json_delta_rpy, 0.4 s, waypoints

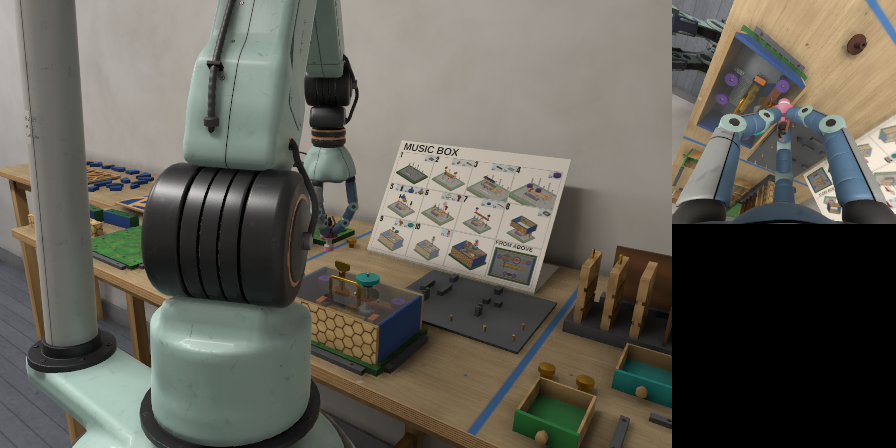R 415 234 175, 1 0 -100, 99 14 1, 8, tips 0 -12 146, 10 6 146, -11 6 146. Base. Camera -289 -337 466, 75 59 -30, 62 -78 1

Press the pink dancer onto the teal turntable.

{"arm": {"position": {"x": -2.2, "y": -80.3, "z": -0.9}, "rotation": {"roll": -0.3, "pitch": 0.5, "yaw": -6.1}, "grip": 0.00, "thumb": {"thumb_x": 0.0, "thumb_y": 5.6, "thumb_z": -2.7}, "index": {"index_x": -7.2, "index_y": -4.5, "index_z": -4.3}, "middle": {"middle_x": 6.7, "middle_y": -4.5, "middle_z": -3.5}}, "base": {"forward": 0.0, "left": -0.1, "turn_left": 0.0}}
